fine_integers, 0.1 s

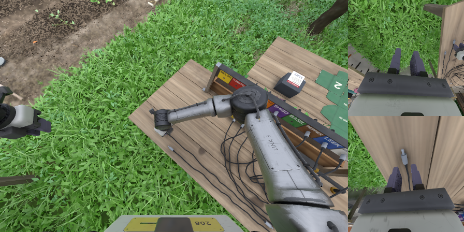R 398 48 57, 0 -1 -100, 78 -63 1, 25. L 330 450 333, 0 0 -100, 34 -94 0, 25. Base. Head 0 69. Camera 216 0 741, 36 0 -93, 0 -100 0
39758,4765,5675,28238,13543,-29,2524,32976,45035,33320,30921,5443,-30,2507,0,0,0,7,12005

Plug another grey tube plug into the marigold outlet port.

39693,4772,5085,28249,13516,-26,2524,32975,45044,33332,30921,5445,-26,2507,18,-16,-1,-7,11995
